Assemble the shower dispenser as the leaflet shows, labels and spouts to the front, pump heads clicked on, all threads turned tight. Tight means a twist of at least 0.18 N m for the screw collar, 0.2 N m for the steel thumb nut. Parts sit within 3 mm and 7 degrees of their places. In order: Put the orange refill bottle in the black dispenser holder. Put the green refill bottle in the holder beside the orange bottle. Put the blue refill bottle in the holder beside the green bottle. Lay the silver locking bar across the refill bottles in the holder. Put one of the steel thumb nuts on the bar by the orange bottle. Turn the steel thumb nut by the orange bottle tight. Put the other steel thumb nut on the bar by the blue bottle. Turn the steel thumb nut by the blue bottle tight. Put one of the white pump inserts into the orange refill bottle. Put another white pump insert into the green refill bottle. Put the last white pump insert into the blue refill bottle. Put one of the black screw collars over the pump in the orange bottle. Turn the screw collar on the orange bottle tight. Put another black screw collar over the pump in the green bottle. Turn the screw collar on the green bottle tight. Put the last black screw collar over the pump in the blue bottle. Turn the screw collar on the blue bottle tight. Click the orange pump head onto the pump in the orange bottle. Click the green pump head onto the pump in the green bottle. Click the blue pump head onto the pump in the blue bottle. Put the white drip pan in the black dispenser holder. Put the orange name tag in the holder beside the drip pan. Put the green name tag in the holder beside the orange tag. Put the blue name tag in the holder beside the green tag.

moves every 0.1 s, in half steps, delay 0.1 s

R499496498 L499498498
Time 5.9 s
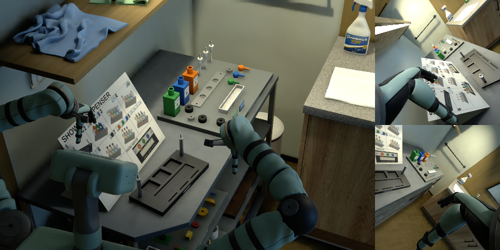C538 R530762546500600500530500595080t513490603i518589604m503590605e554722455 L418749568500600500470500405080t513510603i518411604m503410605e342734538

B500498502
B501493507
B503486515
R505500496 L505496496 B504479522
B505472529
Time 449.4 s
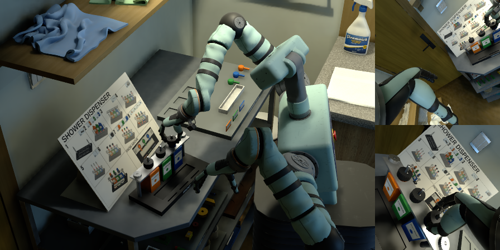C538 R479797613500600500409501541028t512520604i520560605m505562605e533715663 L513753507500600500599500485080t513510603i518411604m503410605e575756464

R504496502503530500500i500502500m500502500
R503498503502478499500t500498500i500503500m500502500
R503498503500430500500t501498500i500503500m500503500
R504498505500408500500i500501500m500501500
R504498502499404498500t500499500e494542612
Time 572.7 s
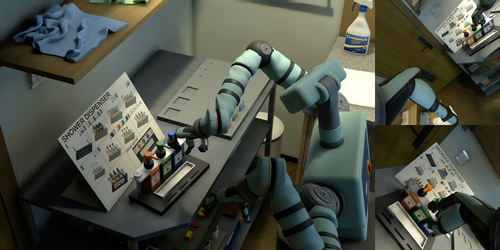C538 R489786587490599513414485548020t512523605i520557606m505555605e552724631 L518753484500600500596500471080t513510603i518411604m503410605e574756431

Rt500473497i498524497m498528499
Rm498519498
Ri499507498m499509498
hold
hold
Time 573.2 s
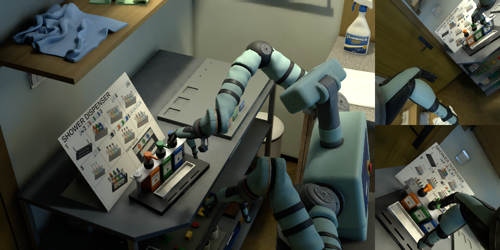C538 R489786587490599513414485548080t512490603i518588604m503589605e552724631 L518753484500600500596500471080t513510603i518411604m503410605e574756431

R514492521t500510501i500495501m500495500
R526490543499498501500t500516501i500490500m500489500
R539492565t500515501i500490500m500488500
R547496582497498500500t500512500i500493499m500488500
R552502592t500513500i500492499m500488500
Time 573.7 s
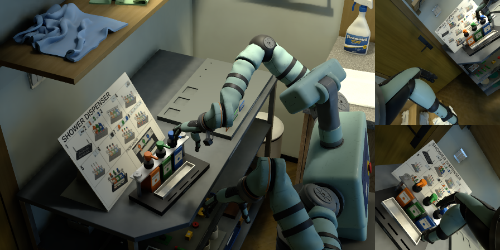C538 R494785597489599512413485547060t512505605i518576606m503578605e559722645 L518753484500600500596500471080t513510603i518411604m503410605e574756431

R553512593499498499500t500513500i500489500m500488500
R553522591499498499500t500512500i500488500m500488500
R553530591499498499500t500510500i500488500m500488500
R551534589499498499500t500503500i500489500m500490500
R551536589499498499500t500503500i500495500m500495500
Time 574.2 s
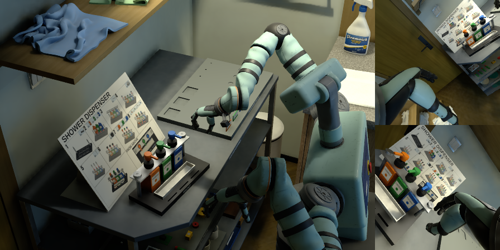C538 R508791622488599509412486545025t512522605i518561605m503559605e576728669 L518753484500600500596500471080t513510603i518411604m503410605e574756431

R551536589t501500500i500499500m500499500
R551536589499498499500t501507498i500497499m500498499
R550534588497498497500t500501500i500497500m500498500
R551534587497498500500t500504499i500496500m500498500
R550534585t501509497i500493498m500497499
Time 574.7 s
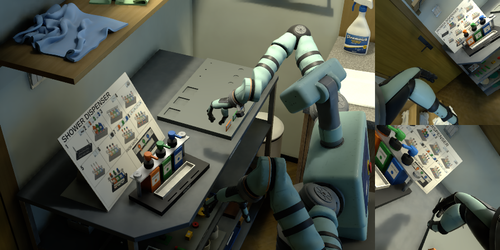C538 R521801647489599506411487544017t513525604i517555605m503555605e602742686 L519752484500600500596500471080t513510603i518411604m503410605e574756431

R547532583499500499500t500499500i500501500m500500501
R539528565499500499500m500501500
R526522545t499494502i500504501
R515522525
R506526508
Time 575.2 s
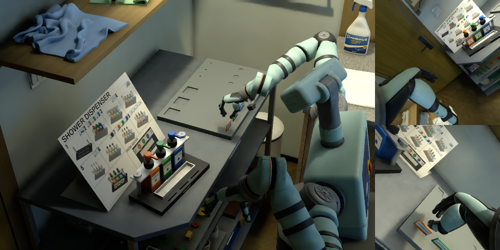C538 R531810664489599505411488543017t513525604i518555605m503555605e619749688 L519752484500600500596500471080t513510603i518411604m503410605e574756431

R501516501
hold
R503498500
hold
hold
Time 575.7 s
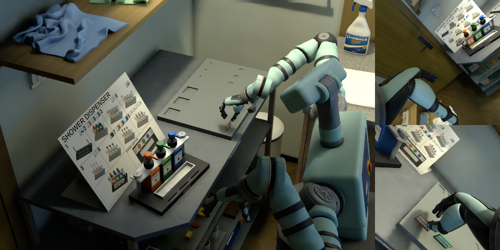C538 R531813665489599505411488543018t513524605i518555605m503555605e619749689 L518752484500600500596500471080t513510603i518411604m503410605e574756431

hold
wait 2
R501496499
R500496497
hold
hold
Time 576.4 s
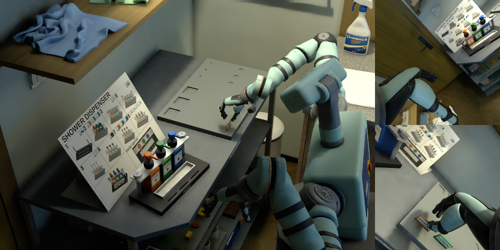C538 R531813665489599505411488543018t513524605i518555605m503555605e618749689 L519752484500600500596500471080t513510603i518411604m503410605e574756431

R503498500
hold
R503506500
R501518499
R500524500500498500500t500506500i500496500m500496500
R501526501
R503518500t500506500i500495500m500496500
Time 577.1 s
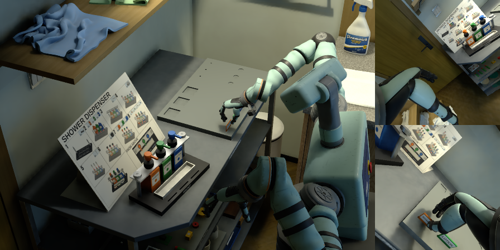C538 R531818665489599505410488543014t513526605i518553605m503553605e616750689 L518752484500600500596500471080t513510603i518411604m503410605e574756431

R504506498t500505500i500495500m500496500
Rt500505500i500495500m500496500
Rt500505500i500495500m500496500
Rt500505500i500495500m500495500
R500498500t500501500i500498500m500495500
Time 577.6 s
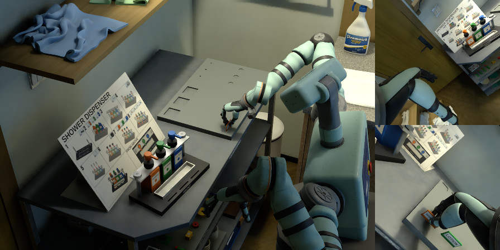C538 R531820665489599505410488543002t513533605i518547606m503548605e616750689 L519752484500600500596500471080t513510603i518411604m503410605e574756431

R500488500t501508497i500495498m500499499
R501472499t503522490i499487494m500495497
R497464492t504533481i498480489m501492494
R490468481499502501500t505534479i498477487m501489493
R479478460t505533480e452482497
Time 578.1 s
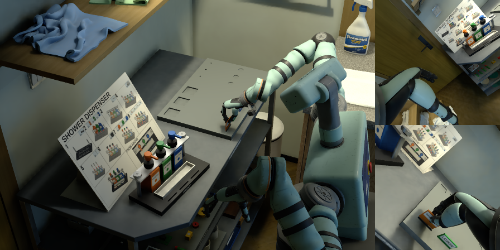C538 R530815663489599505411488543000t513536604i518545605m504546605e616749689 L519752484500600500596500471080t513510603i518411604m503410605e574756431

R466486437499504501500m500488494e413476492
R455488419499504501500e389472483
R450492409496504502500e378474471
R448492405496506502500e376474458
R450492404497506503500e378474444
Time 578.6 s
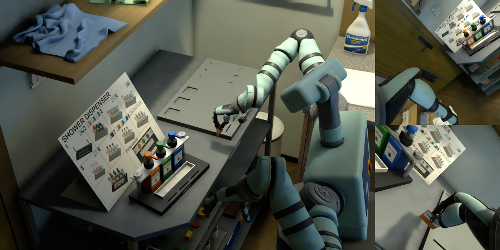C538 R519812643488599503413488547000t512536604i517545605m501545605e587742682 L518752484500600500596500471080t513510603i518411604m503410605e574756431

R450490404497504503500
R450490404497504503500
R450492406496504502500
R450492406496504502500
R450492406497504503500
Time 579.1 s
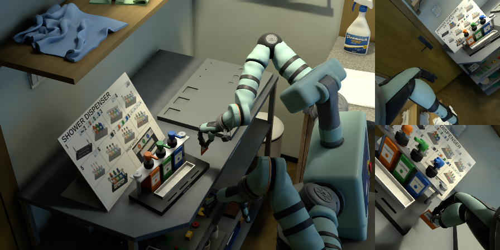C538 R504810617487599501415488552000t512536604i517545605m501545605e559737661 L518753484500600500596500471080t513510603i518411604m503410605e574756431

R450492406496504504500
R450494406496506504500
R448496408497506503500
R448496408496504504500
R450500412496502504500
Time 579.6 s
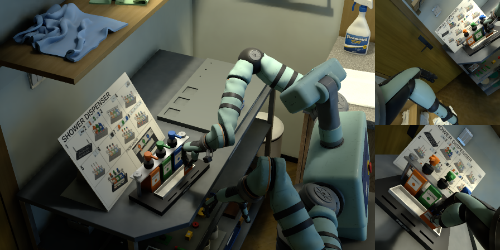C538 R491810592486599500418488556000t512536604i517545605m501545605e546738641 L518753484500600500596500471080t513510603i518411604m503410605e574756431

R458502424497502503500
R467504441
R478512464
R491522486
R499520501
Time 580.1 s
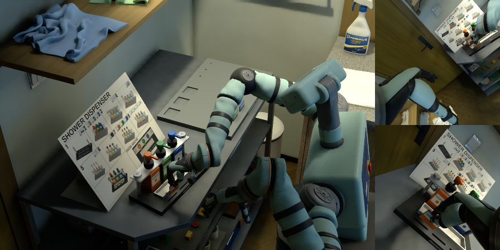C538 R480813573485599499419488558000t512536604i517545605m501545605e539745621 L518753483500600500596500471080t513510603i518411604m503410605e574756431

R502508504
hold
Rt504532480i498476486m503488493
hold
hold
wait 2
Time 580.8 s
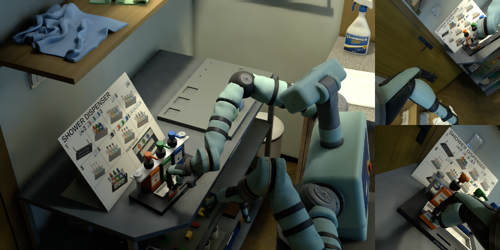C538 R480815573484599499419488558000t512536604i518545605m501545604e539746621 L518753484500600500596500471080t513510603i518411604m503410605e574756431

hold
R503496503
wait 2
R504498501
hold
R501500501497500500500
R499504501
R499506504497498500500
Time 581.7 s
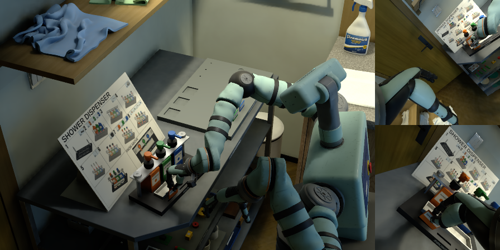C538 R480816573484599497419489558000t512536604i518545605m501545604e539747622 L518753484500600500596500471080t513510603i518411604m503410605e574756431

R500506506
R500504506
R503504506
R505504507
hold
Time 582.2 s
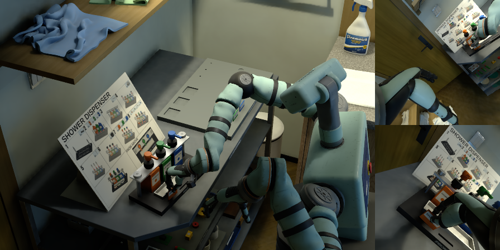C538 R480817574484599497419489557000t513536604i518545605m501545604e539748623 L519753483500600500596500471080t513510603i518411604m503410605e574756431

hold
R504498504
R504492504
R503490500t503532481m503488493
R503490494
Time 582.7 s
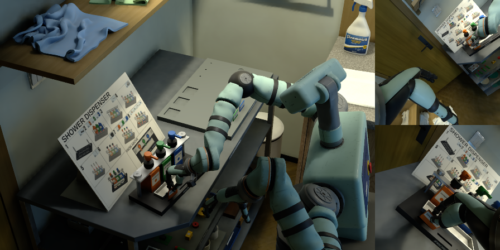C538 R480817574484599496419489557000t512536604i518545605m502545604e539747623 L518753484500600500596500471080t513510603i518411604m503410605e574756431

R503492494
Rm499490495
hold
hold
R503498503499504501500m500488493
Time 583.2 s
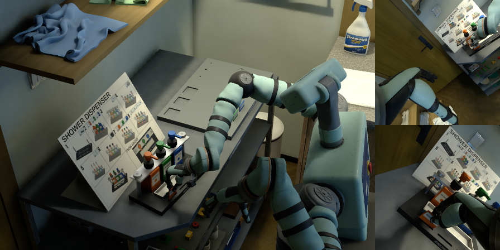C538 R480816573484599497419489557000t511536604i518544605m503546605e539747623 L518753484500600500596500471080t513510603i518411604m503410605e574756431

R503498503497508500500
R501500501497508500500
Rt505532481m503486492
R501502501
R502504504
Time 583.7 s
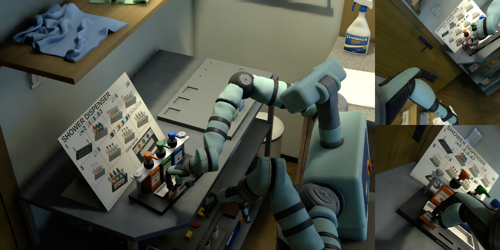C538 R479817573484599496422490561000t511536604i518544605m503546605e539747622 L518753484500600500596500471080t513510603i518411604m503410605e574756431

R505502507m500488494
R505500507
R504500504
Rm503486492
hold
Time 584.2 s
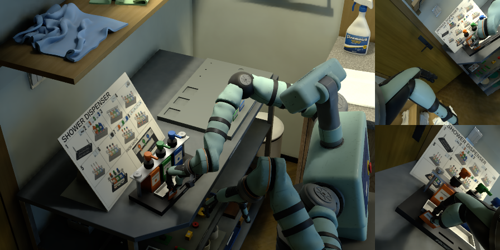C538 R480818574484599496422490561000t511536604i518544605m502546605e539748622 L518753484500600500596500471080t513510603i518411604m503410605e574756431

hold
R503500500501502499500t505532481m500489494
R501502499506502497500
R501504496508500494500
R500506494508498494500m498490495
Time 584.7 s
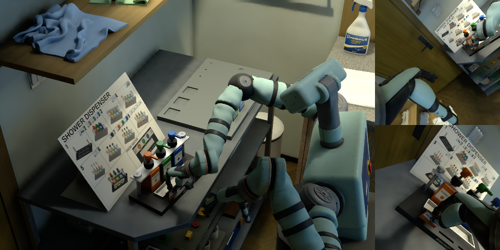C538 R480819574486599499422490562000t512536604i518544605m506546605e538749620 L518753484500600500596500471080t513510603i518411604m503410605e574756431

R500506494508500494500
R500504497507500495500
R501502499t505532481m499489493
hold
hold
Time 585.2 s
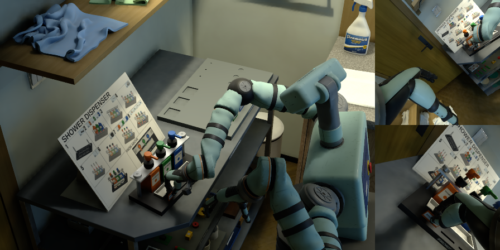C538 R479820573490599504421489561000t512535604i518544605m502545605e538750617 L518753484500600500596500471080t513510603i518411604m503410605e574756431

Rm502487493
Rt504526487i498482490m502490494
Rt501509497i499494498m500497499
Rt500499500i500501500m499500500
Rt500499500m500502500
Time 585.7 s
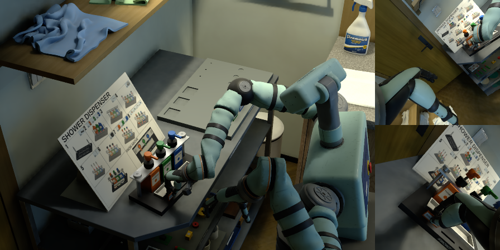C538 R479820573490599504421489561000t512534605i518545605m502546605e538750617 L518753484500600500596500471080t513510603i518411604m503410605e574756431

Rt500499500i500502500m500502500
Rt500499500i500502500m500503500
Rt500494500i500505500m500505500
Rm501504500
Rt501496500
